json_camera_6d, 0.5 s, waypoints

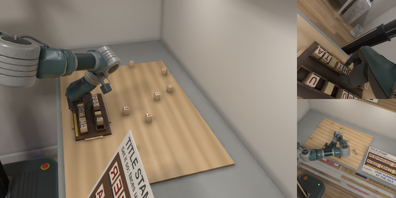R -241 41 966, -6 70 71, -96 15 -23, 9, tips 15 30 124, 15 61 125, 7 45 62, -10 43 56, -22 41 51. Base. Camera 643, 1 -82 -58
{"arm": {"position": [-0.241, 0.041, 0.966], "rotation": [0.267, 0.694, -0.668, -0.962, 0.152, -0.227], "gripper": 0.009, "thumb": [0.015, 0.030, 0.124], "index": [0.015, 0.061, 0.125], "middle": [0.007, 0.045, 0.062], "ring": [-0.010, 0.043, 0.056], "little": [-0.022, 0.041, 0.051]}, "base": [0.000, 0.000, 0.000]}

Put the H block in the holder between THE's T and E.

{"arm": {"position": [-0.242, 0.043, 0.967], "rotation": [0.268, 0.693, -0.670, -0.961, 0.142, -0.238], "gripper": 0.000, "thumb": [0.016, 0.043, 0.120], "index": [0.017, 0.048, 0.121], "middle": [0.007, 0.045, 0.062], "ring": [-0.011, 0.042, 0.057], "little": [-0.021, 0.041, 0.052]}, "base": [0.000, -0.001, 0.000]}
